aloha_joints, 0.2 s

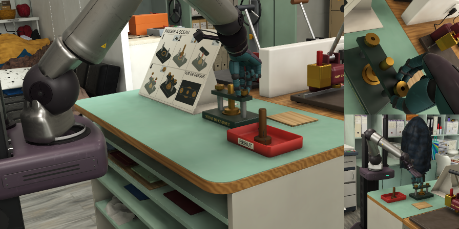R joints 32 44 56 94 -41 29 0, 609 122 106, -1 -3 -100, 82 57 -3, 31, tips 15 24 125, 24 70 125, 7 71 126, -10 40 66, -21 39 60. Torso joints 621. Camera -53 -908 382, 38 89 -27, 91 -41 -7
[0.557, 0.766, 0.976, 1.633, -0.712, 0.506, 0.000, 0.32, 0.015, 0.024, 0.125, 0.024, 0.070, 0.125, 0.007, 0.071, 0.126, -0.010, 0.040, 0.066, -0.021, 0.039, 0.060, 0.621]

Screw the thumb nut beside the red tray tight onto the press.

[0.675, 1.102, 1.312, 1.412, -0.648, 0.898, -0.735, 0.32, 0.015, 0.024, 0.125, 0.024, 0.070, 0.125, 0.007, 0.070, 0.126, -0.010, 0.040, 0.065, -0.021, 0.039, 0.060, 0.621]
